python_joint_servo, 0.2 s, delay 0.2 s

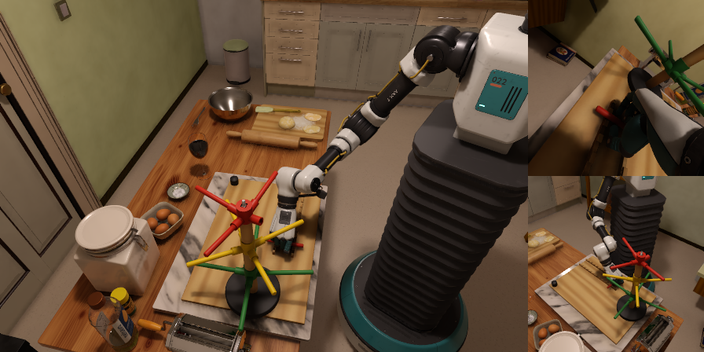R joints 0 28 89 47 -56 -32, 426 -356 782, 0 0 -100, 90 44 0, 10, tips 18 29 106, 18 65 108, 6 44 74, -10 40 66, -21 39 60. Torso joints 432. Base. Camera 973 15 1712, -56 -47 -69, -62 78 -3
arm.servo_j([-0.007, 0.490, 1.553, 0.816, -0.980, -0.563])
arm.gripper.move(0.010)
arm.move_thumb(0.018, 0.029, 0.106)
arm.move_index(0.018, 0.065, 0.108)
arm.move_middle(0.006, 0.044, 0.074)
arm.move_ring(-0.010, 0.040, 0.066)
arm.move_little(-0.021, 0.039, 0.060)
torso.move(0.432)
base.move(0.000, 0.000, 0.000)

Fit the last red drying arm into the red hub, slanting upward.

arm.gripper.move(0.002)
arm.move_thumb(0.018, 0.034, 0.106)
arm.move_index(0.018, 0.057, 0.108)
